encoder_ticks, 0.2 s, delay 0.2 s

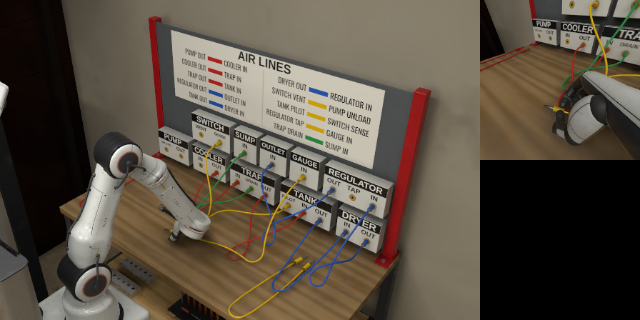R joints 11 18 134 -78 -48 98, 513 118 1, -15 53 -84, 96 28 1, 0, tips 25 59 154, 25 89 155, 9 62 97, -13 57 86, -30 57 78. Torso joints 439. Base. Camera -508 -981 1251, 67 52 -53, 62 -79 0
2174,2255,3571,1159,1497,3168,0,25,59,154,25,89,155,9,62,97,-13,57,86,-30,57,78,439,0,0,2048

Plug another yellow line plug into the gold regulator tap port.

2177,2242,3579,1157,1499,3166,0,27,71,147,27,77,151,9,62,91,-14,58,81,-30,58,74,438,0,0,2048
